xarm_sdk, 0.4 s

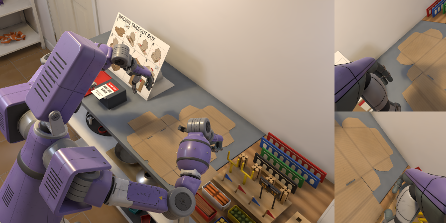R 585 -226 99, -11 -23 -97, 97 20 -16, 25, tips 16 19 106, 16 74 108, 6 44 74, -10 40 66. L 556 197 184, -11 2 -99, -98 15 11, 52, tips 15 -13 124, 21 -80 126, 4 -81 125, -12 -81 122. Base. Camera -172 -847 1272, 46 55 -69, 77 -63 1
right.set_servo_cartesian([584.7, -226.5, 98.7, -170.7, 11.8, 103.5])
right.set_gripper_position(225)
right.move_thumb(16.1, 18.7, 106.4)
right.move_index(16.5, 74.4, 107.7)
right.move_middle(6.0, 43.8, 74.2)
right.move_ring(-10.1, 39.9, 66.2)
left.set_servo_cartesian([556.5, 197.1, 183.6, 173.7, 0.2, -98.5])
left.set_gripper_position(461)
left.move_thumb(14.8, -13.3, 124.1)
left.move_index(20.9, -80.3, 125.6)
left.move_middle(4.1, -80.6, 125.4)
left.move_ring(-12.4, -80.8, 121.6)
base.move(0.0, 0.0, 0.0)

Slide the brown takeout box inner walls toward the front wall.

right.set_servo_cartesian([589.2, -232.4, 61.9, -170.8, 11.8, 103.5])
right.set_gripper_position(229)
right.move_thumb(16.1, 18.2, 106.5)
right.move_index(16.5, 75.2, 107.6)
right.move_middle(5.5, 43.8, 74.4)
right.move_ring(-10.1, 40.0, 66.4)
left.set_servo_cartesian([579.9, 183.0, 96.5, 171.7, 0.0, -101.5])
left.set_gripper_position(458)
left.move_thumb(14.7, -13.1, 124.1)
left.move_index(20.9, -80.6, 125.6)
left.move_middle(4.1, -81.0, 125.3)
left.move_ring(-12.4, -80.6, 121.6)
base.move(0.0, 0.2, 0.0)
